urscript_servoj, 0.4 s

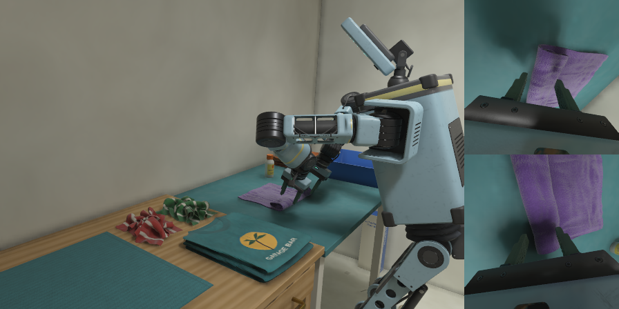R joints 114 22 -127 119 -135 54 25, 430 -63 853, 39 18 -90, 92 0 40, 56. L joints 109 33 -122 123 43 -56 17, 427 102 855, 39 -19 -90, 92 1 40, 56. Torso joints 465. Base. Camera -267 1374 1381, 60 -76 -24, -78 -62 2
servoj([1.9940, 0.3903, -2.2207, 2.0760, -2.3613, 0.9398, 0.4386]) # right
rq_move(126) # right
servoj([1.9086, 0.5823, -2.1344, 2.1407, 0.7428, -0.9814, 0.2965]) # left
rq_move(126) # left
set_torso([0.465])
set_base([0.000, 0.000, 0.0000])

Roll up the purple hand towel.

servoj([1.9597, 0.3912, -2.2147, 2.0184, -2.3174, 0.8969, 0.3803]) # right
rq_move(119) # right
servoj([1.8926, 0.5661, -2.1423, 2.0687, 0.8021, -0.9262, 0.2423]) # left
rq_move(119) # left
